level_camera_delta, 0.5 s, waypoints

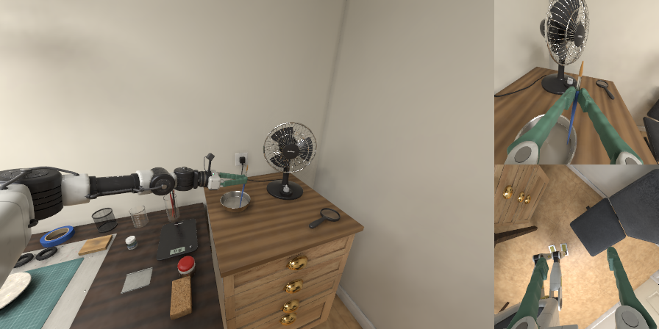R 452 233 -18, 0 100 0, 90 0 -44, 124. L -16 340 651, 90 21 38, 39 0 -92, 7. Camera 1406, 0 38 92, 100 0 0

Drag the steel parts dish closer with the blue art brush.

R500500499 L555498370500500500493
